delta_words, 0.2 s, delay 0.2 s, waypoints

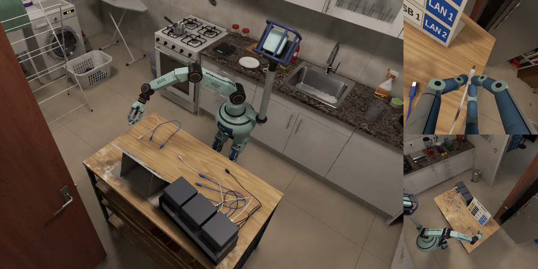R -403 1415 1452, -42 69 -58, -83 -4 56, 4, tips 0 -14 146, 7 5 145, -4 6 143. Base. Camera 1574, 4 72 69, 100 -6 0

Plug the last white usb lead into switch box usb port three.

R right 2 up 97 away 2 tipnear 4 cw 3 tipleft 3 close 1t500517490i481488486m512489490 B500499500
